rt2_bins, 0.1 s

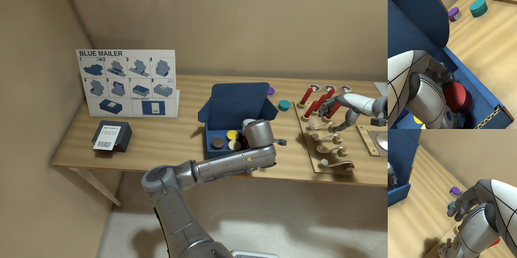R 611 -116 196, 4 12 -99, 91 39 9, 48, tips 13 19 134, 25 83 135, 7 83 135, -12 83 132. L 614 123 34, 0 0 -100, -100 4 0, 43, tips 14 -21 134, 25 -81 135, 7 -80 135, -11 -75 131. Base. Camera 139 299 743, 58 7 -81, 10 -99 -1

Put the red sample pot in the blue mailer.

0 128 128 128 128 128 128 138 128 128 128 128 128 128 128 128 128 128 128 128 128 128 127 128 128 128 185 128 128 128 128 128 128 128 128 128 128 128 128 128 128 128
